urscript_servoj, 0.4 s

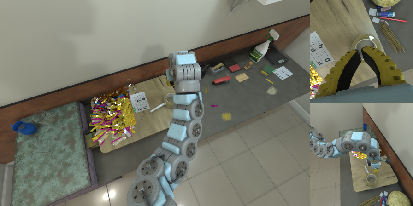R joints -11 15 36 17 55 -38 -4, 669 -279 936, 14 -5 -99, -19 -98 2, 6. Torso joints 246. Base. Camera 279 -22 1576, 42 -16 -89, -35 -94 0
servoj([-0.1836, 0.2555, 0.6261, 0.2966, 0.9535, -0.6713, -0.0738])
rq_move(239)
set_torso([0.246])
set_base([0.000, 0.000, 0.0000])

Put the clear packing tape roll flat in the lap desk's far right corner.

servoj([0.0277, 0.1782, 0.5787, 0.3808, 1.0677, -0.6172, 0.2094])
rq_move(236)
set_base([0.000, 0.000, 0.0007])
